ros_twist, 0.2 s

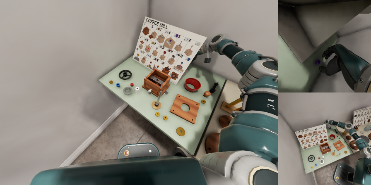R 699 -419 44, 31 -17 -94, 49 87 0, 33, tips 15 23 124, 23 70 126, 6 71 125, -10 40 66, -22 39 59. Base. Camera 124 -10 516, 54 -3 -84, -7 -100 0

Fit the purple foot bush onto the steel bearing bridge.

twist: {linear: {x: -0.007, y: -0.001, z: -0.058}, angular: {x: -0.04, y: 0.01, z: 0.04}}
gripper: {position: 0.033}
thumb: {thumb_x: 0.000, thumb_y: 0.000, thumb_z: 0.000}
index: {index_x: 0.000, index_y: 0.000, index_z: 0.000}
middle: {middle_x: 0.000, middle_y: 0.000, middle_z: 0.000}
ring: {ring_x: 0.000, ring_y: 0.000, ring_z: 0.000}
little: {little_x: 0.000, little_y: 0.000, little_z: 0.000}
cmd_vel: {linear: {x: 0.000, y: 0.000}, angular: {z: 0.00}}
